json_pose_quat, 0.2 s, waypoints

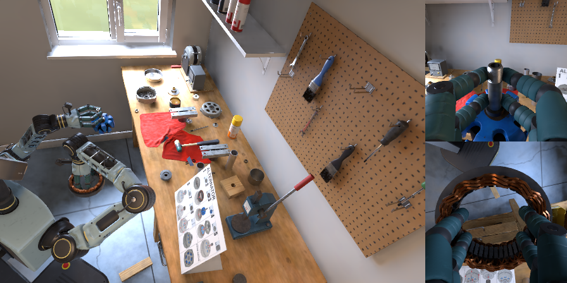R 313 -62 280, 0 0 -100, 82 57 0, 60, tips 17 -41 138, 19 35 138, -19 34 139, -19 -40 138. L 545 62 406, 82 -57 0, -57 -82 0, 8, tips 18 11 130, 19 -13 131, -19 -14 131, -19 12 130. Base. Camera -93 -655 1281, 67 18 -72, 44 -88 19
{"right": {"position": [0.313, -0.062, 0.280], "rotation": [0.000, 0.462, 0.887, 0.003], "gripper": 0.060, "thumb": [0.017, -0.041, 0.138], "index": [0.019, 0.035, 0.138], "middle": [-0.019, 0.034, 0.139], "ring": [-0.019, -0.040, 0.138]}, "left": {"position": [0.545, 0.062, 0.406], "rotation": [0.211, 0.677, -0.209, 0.673], "gripper": 0.008, "thumb": [0.018, 0.011, 0.130], "index": [0.019, -0.013, 0.131], "middle": [-0.019, -0.014, 0.131], "ring": [-0.019, 0.012, 0.130]}, "base": [0.000, 0.000, 0.000]}

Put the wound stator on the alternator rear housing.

{"right": {"position": [0.311, -0.062, 0.284], "rotation": [0.001, 0.462, 0.887, 0.003], "gripper": 0.112, "thumb": [0.031, -0.094, 0.111], "index": [0.019, 0.104, 0.103], "middle": [-0.019, 0.104, 0.103], "ring": [-0.019, -0.103, 0.102]}, "left": {"position": [0.543, 0.062, 0.410], "rotation": [0.211, 0.674, -0.209, 0.677], "gripper": 0.000, "thumb": [0.019, -0.011, 0.118], "index": [0.019, 0.022, 0.108], "middle": [-0.019, 0.022, 0.108], "ring": [-0.019, -0.021, 0.109]}, "base": [0.007, 0.005, 0.002]}
